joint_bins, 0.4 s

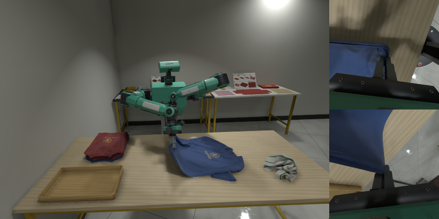R joints 105 13 -105 75 -100 69 -74, 763 -10 216, 48 0 -88, 57 76 32, 3. L joints 121 21 -104 129 102 -63 14, 382 -7 215, 11 -16 -98, -99 -1 -11, 4. Torso joints 585. Base. Camera 1685 -63 797, -94 1 -35, 2 100 -3

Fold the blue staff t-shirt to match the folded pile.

120 147 117 143 118 113 131 0 115 96 117 114 106 140 149 12 128 128 128 128
